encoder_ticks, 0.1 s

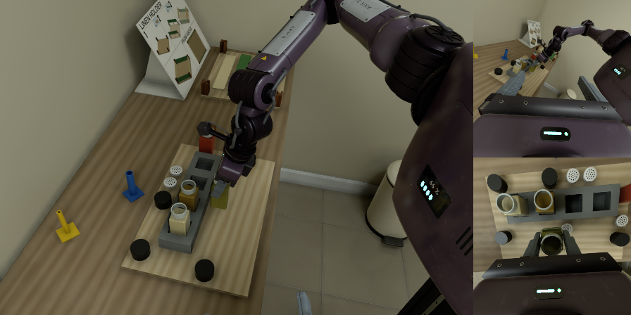R joints 96 84 -123 126 -57 -29 -34, 377 -347 131, 28 -10 -96, -35 -94 -1, 44. L joints 26 52 -20 113 -67 41 -112, 395 68 370, -18 -97 -16, -90 9 44, 110. Torso joints 819. Camera 473 238 805, -16 -70 -70, -99 16 7
3139,3005,652,3485,1397,1713,1658,44,2341,2636,1818,3333,1282,2514,770,110,819

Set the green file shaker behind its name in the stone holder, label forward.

3146,3083,681,3427,1394,1767,1538,34,2342,2635,1817,3332,1281,2514,769,110,819
